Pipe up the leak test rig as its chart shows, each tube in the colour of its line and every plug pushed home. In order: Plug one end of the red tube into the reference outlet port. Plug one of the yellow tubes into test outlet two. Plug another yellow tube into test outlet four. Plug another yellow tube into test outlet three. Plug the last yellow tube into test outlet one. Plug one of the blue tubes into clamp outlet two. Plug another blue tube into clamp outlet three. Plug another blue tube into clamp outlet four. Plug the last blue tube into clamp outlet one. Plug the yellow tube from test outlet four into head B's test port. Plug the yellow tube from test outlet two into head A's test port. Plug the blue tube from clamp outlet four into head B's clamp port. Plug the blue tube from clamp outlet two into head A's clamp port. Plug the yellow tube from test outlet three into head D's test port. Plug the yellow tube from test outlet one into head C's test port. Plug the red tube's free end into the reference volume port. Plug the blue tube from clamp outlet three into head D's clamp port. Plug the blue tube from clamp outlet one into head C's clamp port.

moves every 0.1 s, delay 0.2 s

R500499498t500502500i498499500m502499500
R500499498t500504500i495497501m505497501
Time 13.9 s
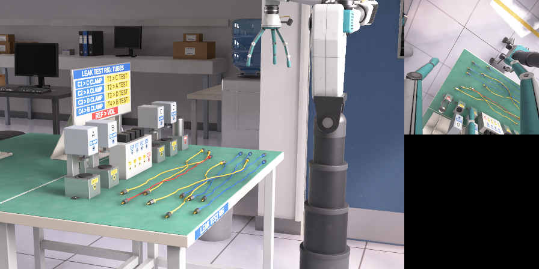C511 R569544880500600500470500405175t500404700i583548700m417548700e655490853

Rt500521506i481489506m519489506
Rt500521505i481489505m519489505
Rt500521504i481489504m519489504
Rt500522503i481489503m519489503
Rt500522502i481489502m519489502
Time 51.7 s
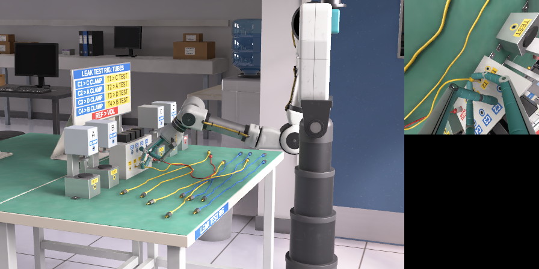C511 R445632790439576524429435526036t500553654i510499697m490499697e574598750

R496498501m509504499
Ri491505499m509505499
hold
Rm508506499
hold
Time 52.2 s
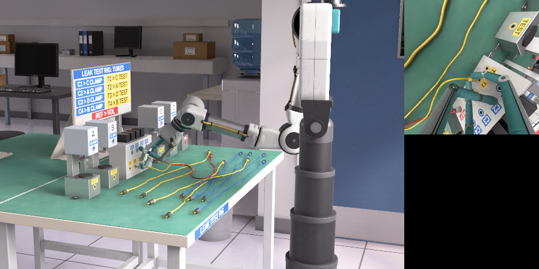C511 R445632790439576524429435527037t500553654i511497697m491497697e574598750

R499499500i493504499m506505500
R502500499
R506500497
R510500496m507504499
R510499495m507501498
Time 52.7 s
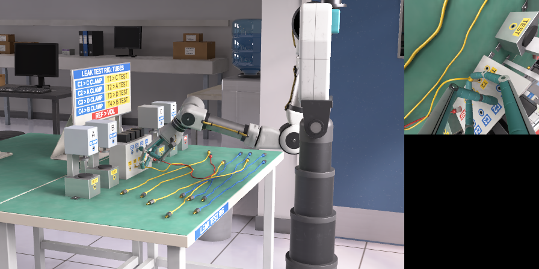C511 R445632790439576524429434526037t500553654i510497697m490497697e574598750

Ri493499498m508498497
hold
hold
hold
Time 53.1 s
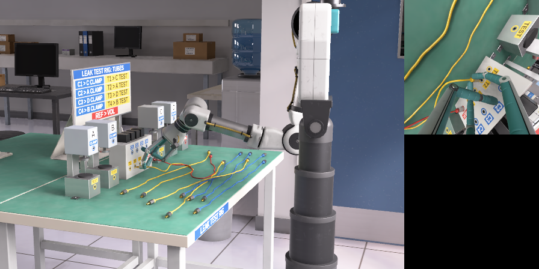C511 R447632789439575524430434526036t500553654i510501698m490502698e577598749

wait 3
R501499498
hold
hold
R501499499
hold
hold
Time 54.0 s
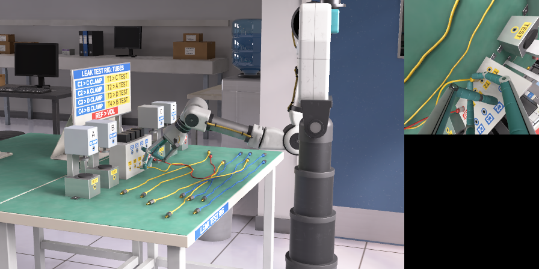C511 R448632788439575524429434526036t500553654i511500698m490501698e577598748

R500498501i493500498m508500498
R498496502i493501498
Ri493502498m507501498
R498497501
R498498500i492501498
R498499500m507500498
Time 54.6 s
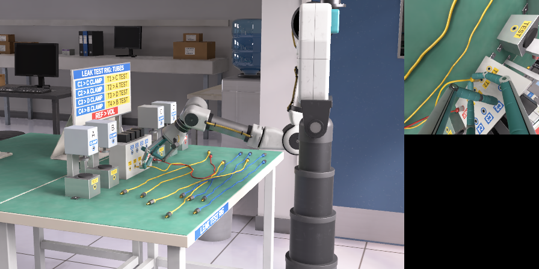C511 R447632789439575524430434526036t500553654i511501698m491503698e577598749

R497499500
R496499501
R496498501
R496498501
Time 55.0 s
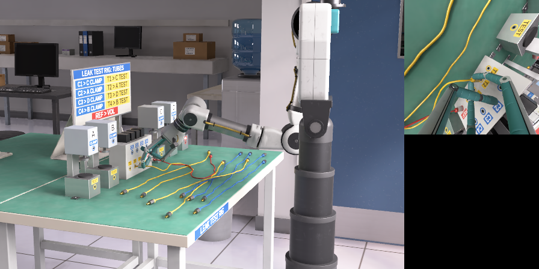C511 R446632789439575524429434526037t500553654i511502698m490504698e576598749

R496498501
R496498501
R495497501
R495497501
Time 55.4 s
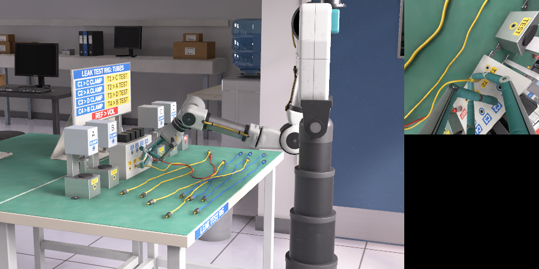C511 R445632790439575524429434526036t500553654i510501698m490503698e575598750

hold
hold
hold
R497499499
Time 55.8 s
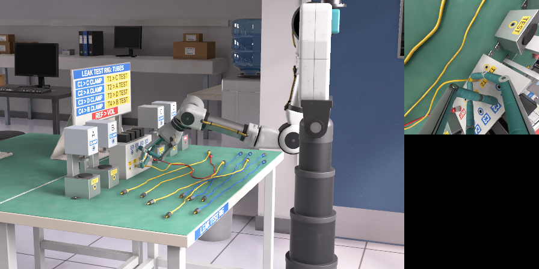C511 R444631790439576524429434526036t500553654i510498697m490501698e573598750

R497499498
R496499497499500500500
R496499496
hold
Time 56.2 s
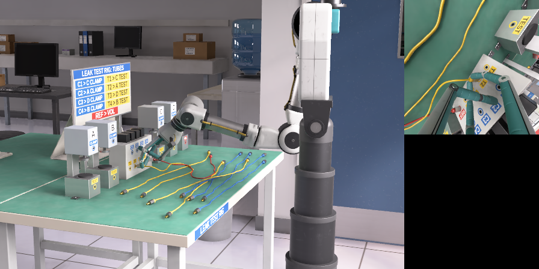C511 R444631790439576524429434526036t500553654i510498697m490500698e573598750

hold
R499499498
hold
hold
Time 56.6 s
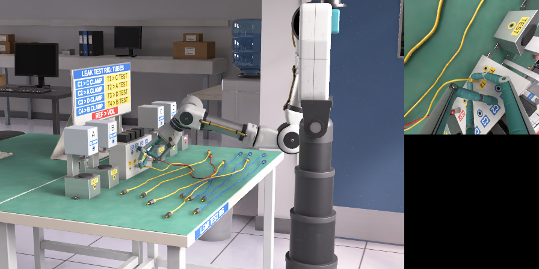C511 R443632790439576523429435527036t500553654i510500697m489501698e573598750

Ri484501498m516500497
Ri482505498m519504497
Ri481505497m520504496
Ri478503493m522503493
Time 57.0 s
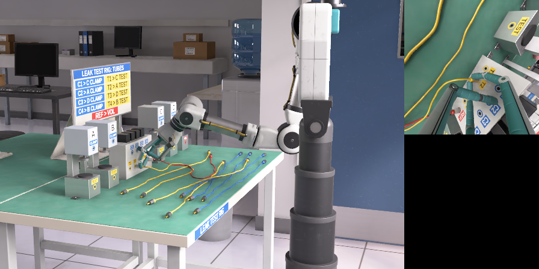C511 R443632790439576523429435527036t500553654i509500698m490500698e573598750

Ri477502492m523502492
hold
hold
hold
hold
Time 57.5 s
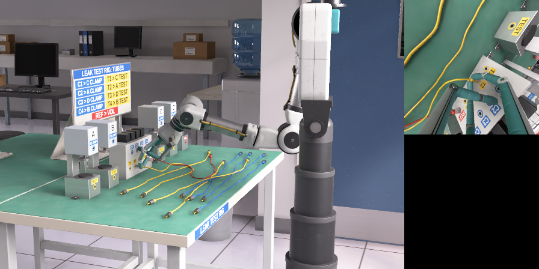C511 R444632790439576523429435527035t500553654i508501699m490501699e573598750

R495497500
R493496501
R491496502
R489496502
R489497502
R489497502
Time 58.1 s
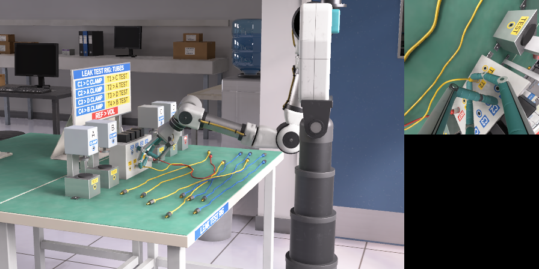C511 R443631790440576523429435527035t500553654i508498698m490499698e572598750

R490497502
hold
R494497501i486506497m517505497
Ri482505495m520504496
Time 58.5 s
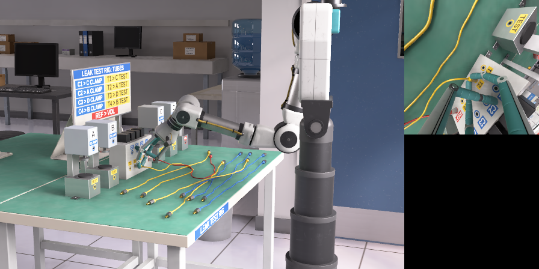C511 R441631790440577523429436527036t500553654i508497698m490497697e570597751

Ri478503493m521504495
Ri477502492m522503494
R496499500m522503493
R500499499m523502492
R503500497
R505501496
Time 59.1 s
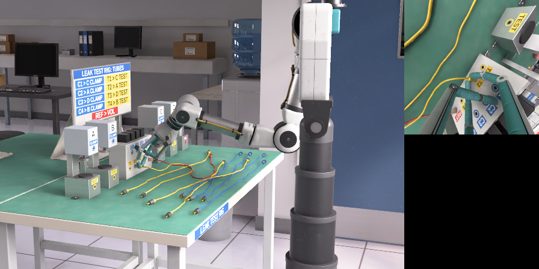C511 R441631791440576523429435527037t500553654i509495697m490495697e569597751

R506501496
hold
hold
hold
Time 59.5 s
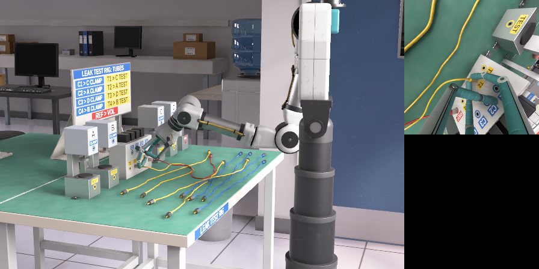C511 R442631790439576523429435527035t500553654i508499698m490498698e571597750

hold
Ri508504499m492505499
Ri507504498m493504498
Ri507503498m493503498
Ri511506500m491505500
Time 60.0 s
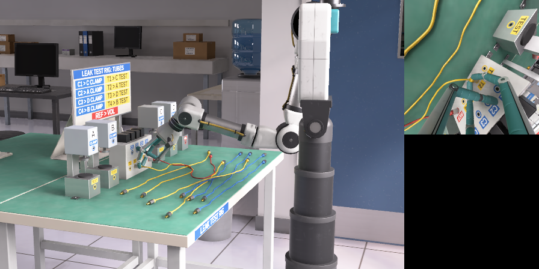C511 R442632790439576523429435527036t500553654i509501698m489501698e572598750

Ri505505502m497505502
Ri502504503m500504503
Ri498502502m503502502
Ri498501501
